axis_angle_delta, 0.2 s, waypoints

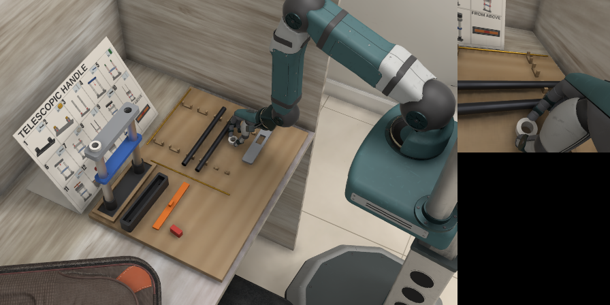R 550 11 38, 21 35 -91, 86 -52 0, 11, tips 15 29 124, 16 66 125, 6 44 69. Base. Camera -82 989 1456, 34 -51 -79, -83 -56 1

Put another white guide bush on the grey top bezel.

rotation: -0.74 -0.03 -0.67 0.1; gripper: 0.0; thumb: 0.1 1.1 -0.3; index: 0.1 -1.1 -0.3; middle: 0.0 0.0 -0.2
base: 0.0 0.0 0.0
